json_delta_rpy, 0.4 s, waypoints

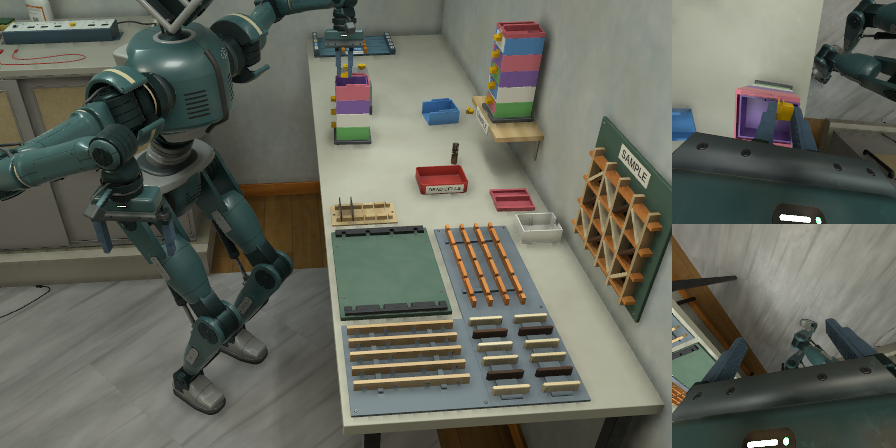R 343 -488 246, 0 0 -100, -90 -43 -1, 110. L 248 438 228, 11 -20 -97, -88 -47 -1, 21. Base. Camera 1127 -1093 960, -42 69 -59, 86 51 -1

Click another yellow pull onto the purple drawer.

{"right": {"position": {"x": 0.1, "y": 0.0, "z": 0.0}}, "left": {"position": {"x": -46.6, "y": 7.0, "z": -15.9}, "rotation": {"roll": -1.3, "pitch": -0.5, "yaw": -8.9}, "grip": 0.14}, "base": {"forward": 0.0, "left": 0.1, "turn_left": 0.0}}
